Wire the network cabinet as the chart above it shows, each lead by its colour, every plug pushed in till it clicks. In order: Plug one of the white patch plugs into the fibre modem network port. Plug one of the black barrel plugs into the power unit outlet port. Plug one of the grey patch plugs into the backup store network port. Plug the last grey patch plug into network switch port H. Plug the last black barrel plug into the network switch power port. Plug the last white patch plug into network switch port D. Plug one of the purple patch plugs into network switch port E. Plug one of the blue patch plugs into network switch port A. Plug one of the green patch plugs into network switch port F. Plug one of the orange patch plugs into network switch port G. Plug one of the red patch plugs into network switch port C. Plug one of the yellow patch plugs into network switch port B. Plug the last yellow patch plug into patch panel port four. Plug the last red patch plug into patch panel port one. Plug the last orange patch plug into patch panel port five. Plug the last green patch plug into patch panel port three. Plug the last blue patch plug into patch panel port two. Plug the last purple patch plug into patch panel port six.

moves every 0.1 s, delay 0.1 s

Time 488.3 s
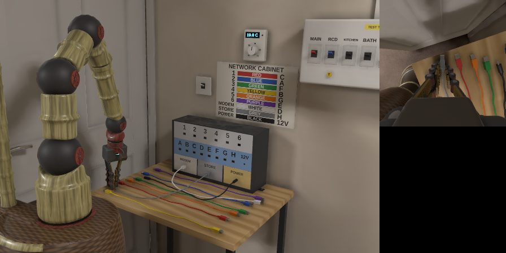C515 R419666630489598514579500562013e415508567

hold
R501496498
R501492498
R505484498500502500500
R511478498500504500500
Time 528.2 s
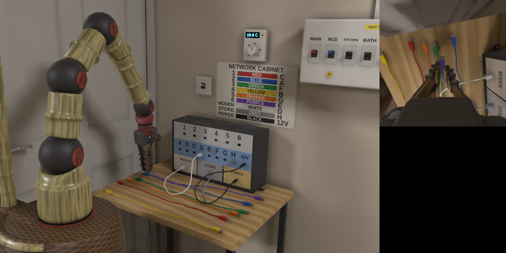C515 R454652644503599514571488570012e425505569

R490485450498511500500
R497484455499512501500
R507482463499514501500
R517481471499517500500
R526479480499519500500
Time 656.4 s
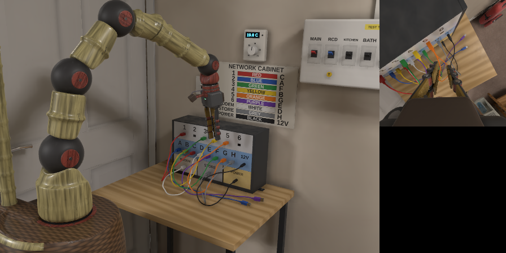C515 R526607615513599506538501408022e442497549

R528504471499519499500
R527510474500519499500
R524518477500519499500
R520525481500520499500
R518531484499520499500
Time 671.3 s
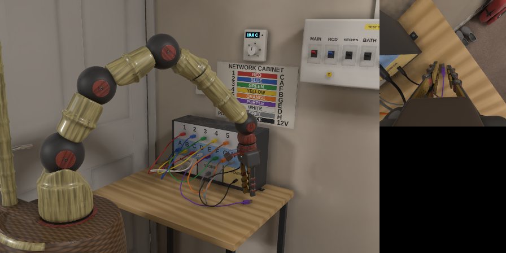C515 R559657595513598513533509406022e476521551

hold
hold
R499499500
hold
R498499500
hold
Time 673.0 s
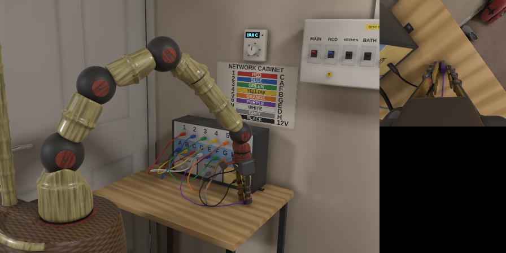C515 R555664594514598514533509406022e476523551

R493502498
hold
hold
hold
R499499499500500500477
hold
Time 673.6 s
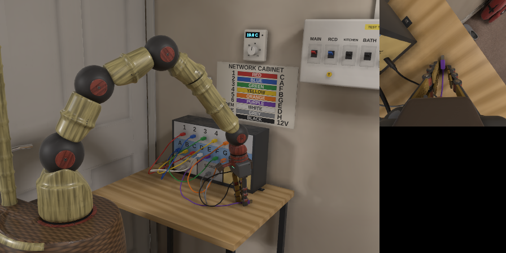C515 R551666593514598514533509406022e475523551

hold
hold
hold
hold
hold
R499498500
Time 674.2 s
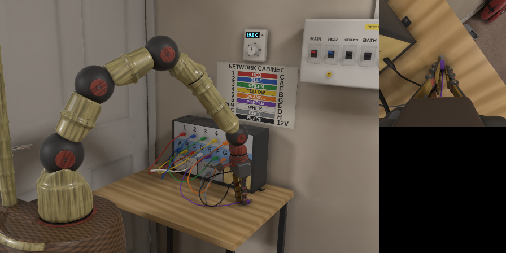C515 R551666593514598514533509406011e475523551

hold
hold
hold
R498495498
R498492496500502500500
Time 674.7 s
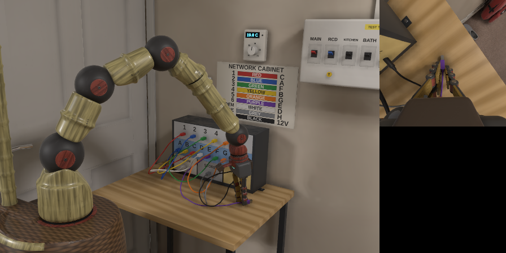C515 R551666593514598514533509406010e475523551

R498489490498505499500
R497489485497509499500
R498490479495514499500
R499493476494517499500
R499495474493518499500
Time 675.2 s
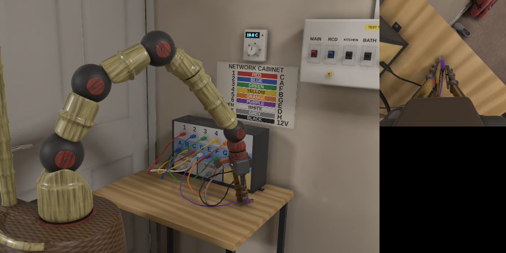C515 R551662586517598507518504402010e472519549

R499496474493519499500
R499495474493519500500
R498495473492519501500
R499495473492518501500
R498496474493518501500
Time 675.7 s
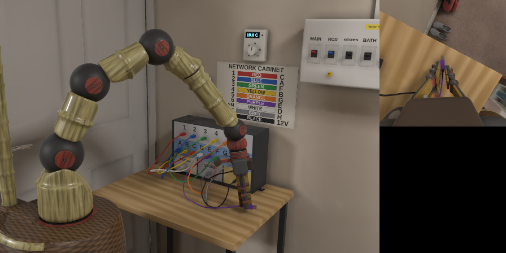C515 R551660572516598490485492401010e471518548

R497497475493519501500
R495497476493519502500
R492498478494518503500
R489499480494518503500
R486500482494519503500
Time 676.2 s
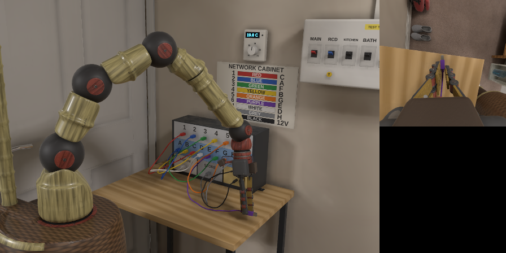C515 R549659560507597475455481413010e474520547

R485501484494519504500
R485501484495518504500
R485501484495518505500
R485500483495518505500
R485501483495519505500
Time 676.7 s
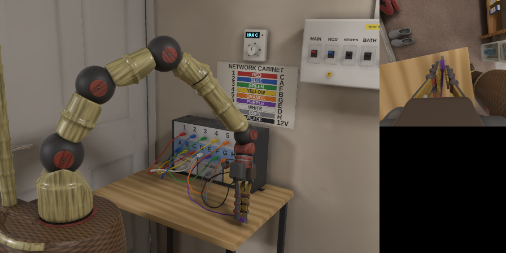C515 R543661552492594467433470432010e477523547

R486500484496518505500
R485502485497517505500
R488503487498514505500
R490505491498511504500
R494505495499506502500
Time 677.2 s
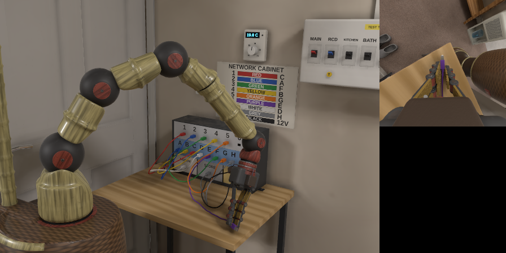C515 R536662544472590466418459460010e483527543

R497504498499503500510
R498501499500501500508
R498499500500500500500
hold
hold
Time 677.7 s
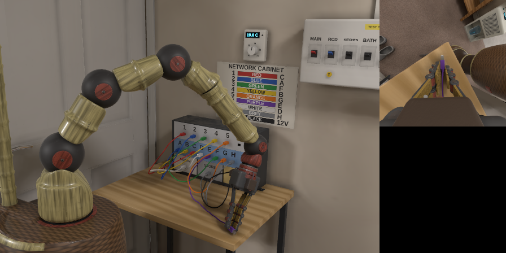C515 R535664543469589467417458464014e484529543

R499499499
R499499499500500499505
R499499499502500495500
R499499499504500491511
R498498499506500487500
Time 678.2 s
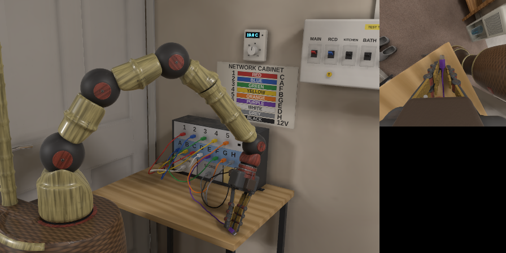C515 R535665543472590468416460463018e483527542

R499498500507500484511
R499498500507500483500
R499498500507500484506
R499497500506500486500
R499497500505500488500
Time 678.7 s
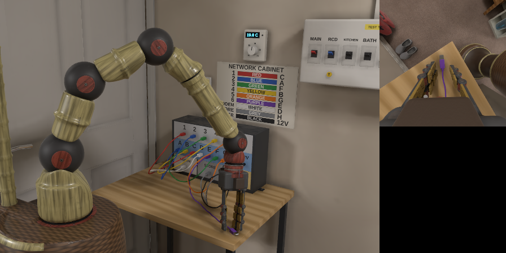C515 R535665543499598480409491460039e472517538

R499498500503500493500
hold
Re505497501
hold
hold
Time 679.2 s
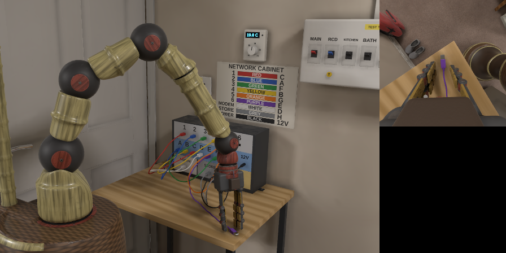C515 R535664543507598484409500460039e467514536

hold
hold
hold
R499499499500499500493
R498500498500497499486
R498501498500497499500
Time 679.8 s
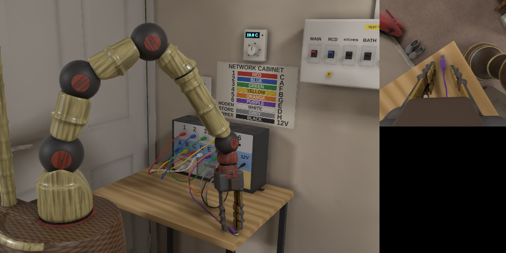C515 R535664543507598484409500459039e468514536

R497501499500497500500
hold
hold
hold
R499499499500500500474
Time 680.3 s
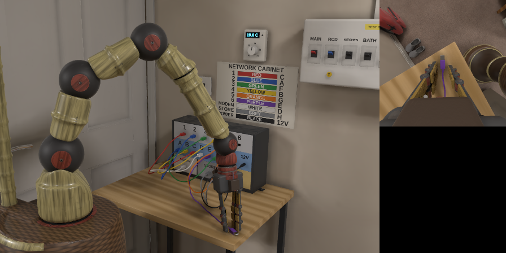C515 R534665542508598484410500455025e467514536

hold
hold
hold
hold
hold
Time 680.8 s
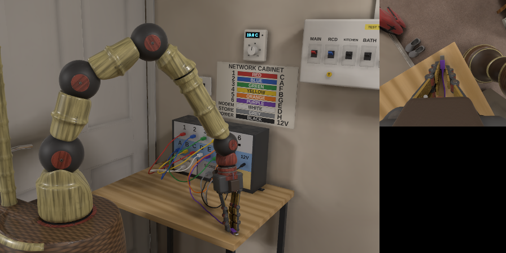C515 R534665542508598484410500455013e468514535

hold
hold
R499496500
R499493500
R499487501500499500500
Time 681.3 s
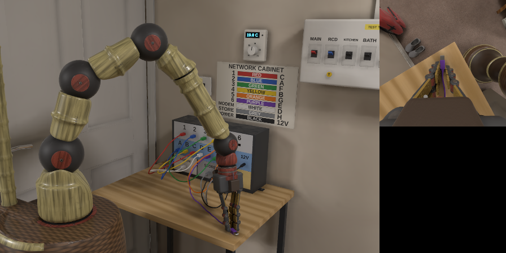C515 R534665542508598484410500455012e468514535

R498481502500496500500
R499476506500493500500
R499474510500489500500
R500473514500485500500
R500474518500483500500
